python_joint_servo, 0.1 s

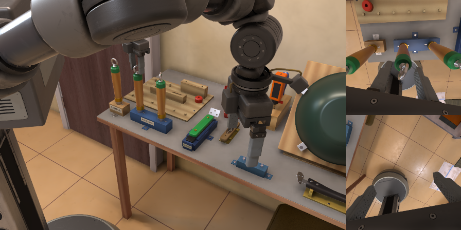R joints 126 35 -127 97 -72 27 147, 543 -326 370, 0 0 -100, 0 -100 0, 110. L joints 110 48 -122 140 -70 -4 30, 361 309 232, 0 0 -100, 54 -84 0, 43. Torso joints 765. Base. Camera 337 -793 771, 12 81 -57, 99 -14 0
right.servo_j([2.203, 0.614, -2.220, 1.696, -1.256, 0.468, 2.561])
right.gripper.move(0.110)
left.servo_j([1.928, 0.840, -2.123, 2.452, -1.214, -0.064, 0.530])
left.gripper.move(0.043)
torso.move(0.765)
base.move(0.000, 0.000, 0.000)

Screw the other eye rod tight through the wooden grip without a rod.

right.servo_j([2.202, 0.615, -2.220, 1.697, -1.255, 0.467, 2.561])
left.servo_j([1.940, 0.841, -2.145, 2.449, -1.193, -0.066, 0.999])
